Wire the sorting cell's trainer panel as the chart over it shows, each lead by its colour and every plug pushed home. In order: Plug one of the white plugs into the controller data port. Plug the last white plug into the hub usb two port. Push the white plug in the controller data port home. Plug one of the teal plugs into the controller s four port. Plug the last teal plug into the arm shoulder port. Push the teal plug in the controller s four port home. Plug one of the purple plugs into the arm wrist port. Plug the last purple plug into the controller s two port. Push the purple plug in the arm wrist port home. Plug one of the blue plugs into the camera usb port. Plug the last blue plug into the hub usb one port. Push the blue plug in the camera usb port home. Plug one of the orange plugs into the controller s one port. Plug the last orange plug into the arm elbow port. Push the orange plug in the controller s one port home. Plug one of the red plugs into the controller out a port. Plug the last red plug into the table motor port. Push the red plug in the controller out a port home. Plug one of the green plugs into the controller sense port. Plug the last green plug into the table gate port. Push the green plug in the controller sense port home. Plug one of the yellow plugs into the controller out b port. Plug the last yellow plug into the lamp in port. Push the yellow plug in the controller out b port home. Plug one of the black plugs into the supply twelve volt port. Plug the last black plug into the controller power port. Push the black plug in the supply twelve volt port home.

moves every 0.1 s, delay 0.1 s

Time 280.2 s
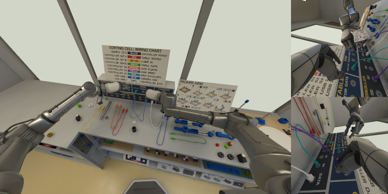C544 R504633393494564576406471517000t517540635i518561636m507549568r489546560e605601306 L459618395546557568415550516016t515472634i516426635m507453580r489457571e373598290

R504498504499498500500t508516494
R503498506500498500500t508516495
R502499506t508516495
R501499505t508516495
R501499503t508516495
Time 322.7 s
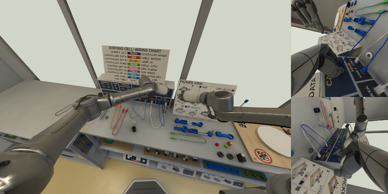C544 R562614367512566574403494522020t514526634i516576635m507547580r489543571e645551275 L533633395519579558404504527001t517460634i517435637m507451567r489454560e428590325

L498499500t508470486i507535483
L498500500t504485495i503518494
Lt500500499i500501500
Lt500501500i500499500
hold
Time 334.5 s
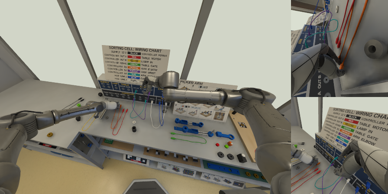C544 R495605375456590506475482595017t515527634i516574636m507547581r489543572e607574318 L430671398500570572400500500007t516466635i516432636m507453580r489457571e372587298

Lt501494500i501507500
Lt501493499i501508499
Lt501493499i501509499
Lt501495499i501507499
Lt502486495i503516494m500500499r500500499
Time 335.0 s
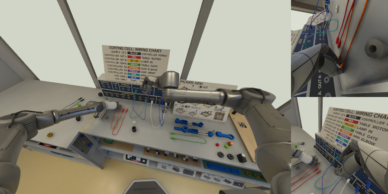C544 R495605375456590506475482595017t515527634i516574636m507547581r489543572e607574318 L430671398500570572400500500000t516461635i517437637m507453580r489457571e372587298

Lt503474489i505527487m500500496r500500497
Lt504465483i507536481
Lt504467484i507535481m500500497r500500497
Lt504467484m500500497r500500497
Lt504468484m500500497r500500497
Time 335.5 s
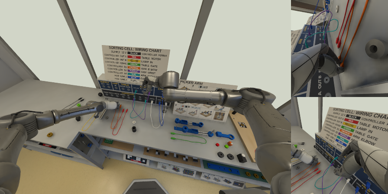C544 R494605375456590506475482595017t515527634i516574636m507547581r489543572e607574318 L430671398500570572400500500000t517459634i517438636m507453576r489457568e372587297

Lt503468484m500500497r500500497
Lt503468484m500500497r500499497
L500501497t503468485m500500497r500499497
L500496497t503468485m500500497r500499497e501497504
L501488497t503468485m500500497r500499498e498488504
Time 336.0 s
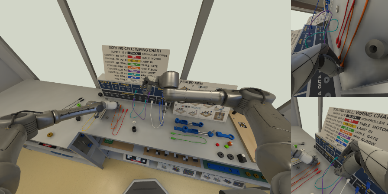C544 R495605375456590506475482595017t515527634i516574636m507547581r489543572e607574318 L430671398500570572400500500000t517459634i517438636m507452572r489456563e372587297

L503475497500500500500t503471487i506532484m500500497e493487499
L504464495t502479491i504525489m500499497r500499499e488495489
L504460487501500499500t501484494i503520492r499499499
L504458480503499499500t502480493i504524490r499499499
L503460471504499500500t503476491i504527488
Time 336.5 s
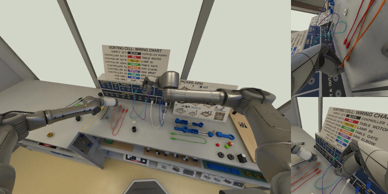C544 R495605374456590506475482595017t515527634i516574636m507547581r489543572e607573317 L431659396500570571400500500000t517459634i518439636m507451567r489454560e367583292

L502461464505499500500t503472488i506529486
L502462459506499500500t504469486i507532484
L502462458506499500500t504466484i507534482
R500499499 L501461462507499500500t504466484
R499499499499500501500 L502459469507500500500t504467484
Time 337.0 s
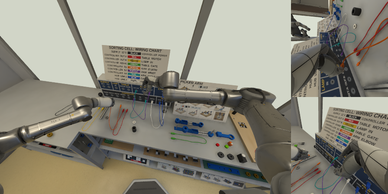C544 R495605375456590506475482595017t515527634i516574636m507547581r489543572e607574318 L431636377498563577400500497000t517460634i517439636m507451567r488454560e355589268

R497499500498501503500 L503456481507500500500t504467484
R496498501497502504500 L503452493507499501500t504467484
R495498501496502504500 L504449503507499501500t504467484i507535481
R494497501495502504500e495498504 L504447508507499501500t503470487i506532484
R494497501495502505500e495500503 L505446511508499500500t502478491i504524489
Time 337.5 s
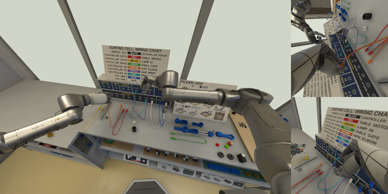C544 R492605375451587502478486597017t515527634i516574636m507547581r489543572e606574319 L432612372496553585400499496000t517459634i517439636m507451567r488454560e351583265

R494496501496502505500e496502502 L505446511508498500500t501485495i503518493r500499499
R493497500496503505500e495504502 L504446511508498500500t501484495r500499500
R493497500495503505500 L504446510507499501500t502484495e502486516
R494497500495502505500 L505445511508499501500t502483494e503484518
R494497501496502505500 L505446511508499500500e504483519
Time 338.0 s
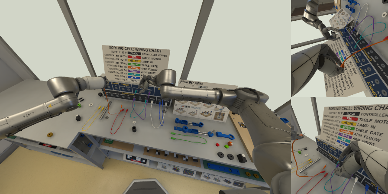C544 R488603376444583497484493598017t515527634i516574636m507547581r489543572e603575320 L434584379494542591400499493000t517460635i518439636m507451567r488453560e352575272

R494498501496502505500 L505446511508499500500t502481493i502519492r500501500e504484518
R493498501495502505500 L505447511508499501500t502483494i502518493
R490501504496502504500 L506447512508499501500t502483494
R487505507498502503500 L508447513507499500500t503480493i504521492m500500501
R484511511499501502500 L511448514507499500500t502481493i503519492
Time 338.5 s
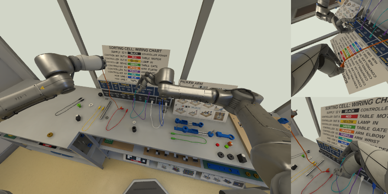C544 R483603378437578493487499599017t515527634i516574636m507547581r489543572e599578321 L436556386491529595400499491000t517460635i517439636m507451567r488454560e354565282

R481515515 L514449515507499501500t503478492i504523491
R479517517 L516450516507499501500t503475490i504526488
R479517518 L516449515507499500500t504472488i506529487
R479517518 L516450515506499500500t504469486i506532484
R479517518 L515450515506498500500t505466484i507534482
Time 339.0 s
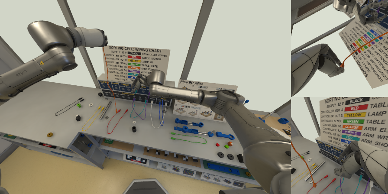C544 R473611385436577492487500599017t515527634i516574636m507547581r489543572e589583324 L442532393490519598401500490000t517460635i517439636m507451568r488454560e361557293

R479517517 L515451514507499501500t505466484
R481515515 L515456513506499501500t505466484
R486511511 L511466510505499500500t505466484
R491507507e486500503 L508477506t505466484
L504488501502500500500t505466484
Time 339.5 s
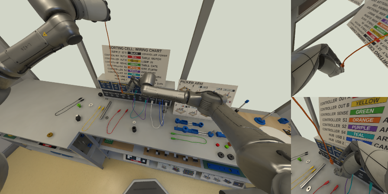C544 R463619394436577492487500599017t515527634i516574636m507547581r489543572e576586327 L449509401487510599401500487000t517460635i517439636m507451568r488454560e371547305

Lt504473489i505528487m500500499
Lt503481493i504520492r500499499
R501499499 Lt503484494i503517493r500499500
L502499499i501518493
Lr500500501
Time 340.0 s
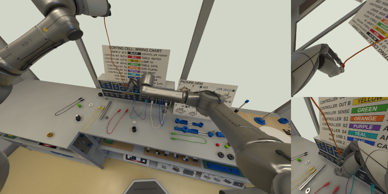C544 R462620395436577493488499599017t515527634i516574636m507547581r489543572e574586327 L449507402487508599401501487000t517460634i520439636m507451567r488453559e372546306

hold
hold
hold
hold
hold
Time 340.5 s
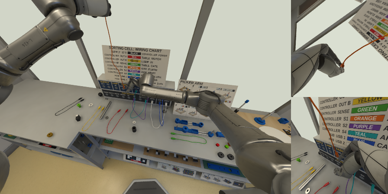C544 R462620395436577493488499599017t515527634i516574636m507547581r489543572e574586327 L450507402487508599401501487000t517460634i517439636m507451567r488453560e372546306

hold
hold
hold
hold
hold
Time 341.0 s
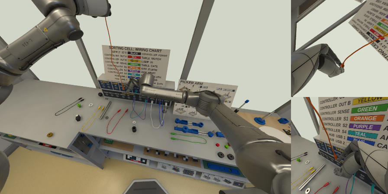C544 R462620395436577493488499599017t515527634i516574636m507547581r489543572e574586327 L450507402487508599401501487000t517460634i517439636m507451567r488453560e372546306

hold
hold
hold
hold
hold
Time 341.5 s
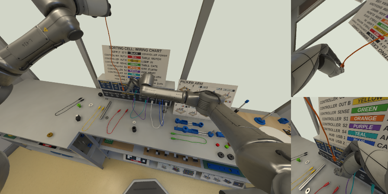C544 R462620395436577493488499599017t515527634i516574636m507547581r489543572e574586327 L450507402487508599401501487000t517460634i517439636m507451567r488453560e372546306

hold
hold
hold
hold
hold
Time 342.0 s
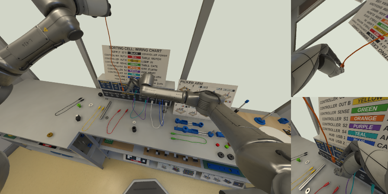C544 R462620395436577493488499599017t515527634i516574636m507547581r489543572e574586327 L450507402487508599401501487000t517460634i517439636m507451567r488453560e372546306

hold
hold
hold
hold
hold
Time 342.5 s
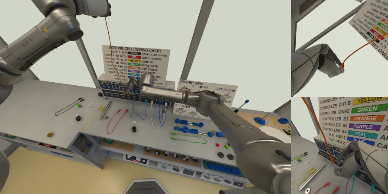C544 R462620395436577493488499599017t515527634i516574636m507547581r489543572e574586327 L450507402487508599401501487000t517460634i517439636m507451567r488453560e372546306

R498499500500496500500
R495500502499492500500
R491500504499488500500
R490500505500485500500
R491499504500486500500
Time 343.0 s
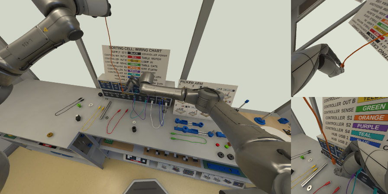C544 R459621396438577483475501597017t515527634i516574636m507547581r489543572e571579330 L450507402487508599401501487000t517460634i517439636m507451567r488453560e372546306

R494498503500490500500
R498497501500495500500
R501497500500498500500
hold
R501499498
